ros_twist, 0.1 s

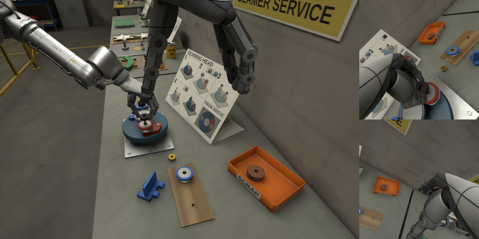R 602 115 1332, 0 0 -100, 100 0 0, 104, tips 9 -10 133, 25 112 135, 7 113 135, -11 113 131. L 474 492 1016, 0 0 -100, -99 10 0, 28, tips 15 -28 134, 25 -71 135, 6 -72 135, -11 -47 60. Camera 566 -138 1457, 5 80 -60, 100 -8 -2

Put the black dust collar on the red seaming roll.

right_twist: {linear: {x: 0.000, y: 0.000, z: 0.000}, angular: {x: 0.00, y: 0.00, z: 0.00}}
right_gripper: {position: 0.104}
right_thumb: {thumb_x: 0.000, thumb_y: 0.000, thumb_z: 0.000}
right_index: {index_x: 0.000, index_y: 0.000, index_z: 0.000}
right_middle: {middle_x: 0.000, middle_y: 0.000, middle_z: 0.000}
right_ring: {ring_x: 0.000, ring_y: 0.000, ring_z: 0.000}
left_twist: {linear: {x: 0.003, y: -0.003, z: -0.033}, angular: {x: 0.00, y: 0.00, z: 0.00}}
left_gripper: {position: 0.012}
left_thumb: {thumb_x: 0.000, thumb_y: 0.000, thumb_z: 0.000}
left_index: {index_x: 0.000, index_y: 0.000, index_z: 0.000}
left_middle: {middle_x: 0.000, middle_y: 0.000, middle_z: 0.000}
left_ring: {ring_x: 0.000, ring_y: 0.000, ring_z: 0.000}
